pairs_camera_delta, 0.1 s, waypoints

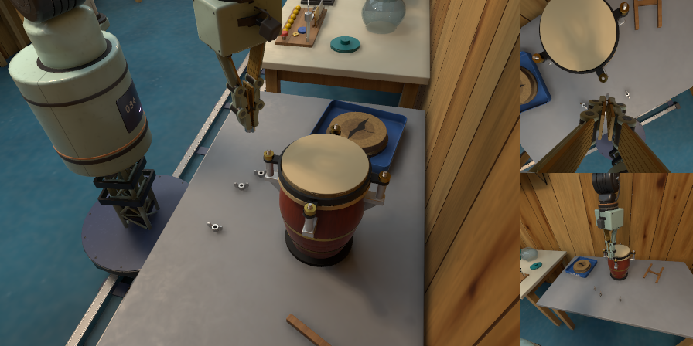R -24 -114 749, 5 69 72, -82 44 -36, 3. Base. Camera 1470, -7 -69 -72

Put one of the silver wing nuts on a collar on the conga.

position x=+16 y=+9 z=-2 rotation rx=-0.7 ry=-5.4 rz=-7.2 grip=-3 | base forward=+0 left=+0 turn_left=+0.0
